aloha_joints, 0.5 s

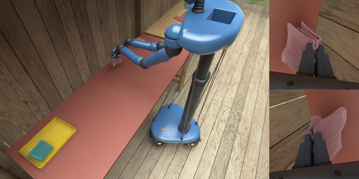R joints -17 38 61 -9 -62 -69, 764 -35 975, 61 5 -79, -79 6 -61, 9. L joints -14 38 61 -2 -61 -79, 770 58 973, 60 -11 -79, 79 -1 61, 9. Torso joints 736. Base. Camera -250 1177 2055, 39 -57 -73, -84 -54 -3
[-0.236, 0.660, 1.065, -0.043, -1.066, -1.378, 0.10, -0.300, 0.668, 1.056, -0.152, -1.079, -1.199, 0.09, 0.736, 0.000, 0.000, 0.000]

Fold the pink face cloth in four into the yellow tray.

[-0.236, 0.659, 1.067, -0.046, -1.065, -1.379, 0.06, -0.300, 0.667, 1.058, -0.154, -1.079, -1.195, 0.05, 0.736, -0.002, 0.145, 0.000]
